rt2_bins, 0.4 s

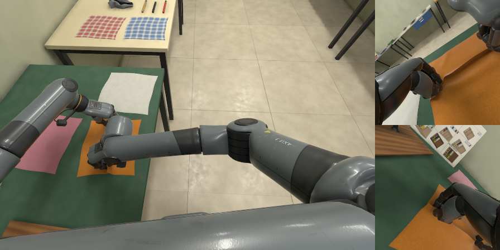R 370 265 17, 0 -1 -100, -6 100 -1, 0, tips 17 43 122, 24 58 124, 6 55 123, -14 43 57. L 546 277 17, 1 0 -100, -7 100 0, 0, tips 18 -43 122, 24 -57 125, 6 -54 124, -14 -43 57. Base. Head -6 58. Camera 117 -8 659, 52 -5 -85, -10 -100 0

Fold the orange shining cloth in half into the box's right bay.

0 128 128 138 128 128 128 255 128 128 128 128 128 128 128 128 128 128 128 128 128 128 139 128 128 128 255 128 127 127 128 128 128 128 129 128 128 128 128 128 128 128 128 128
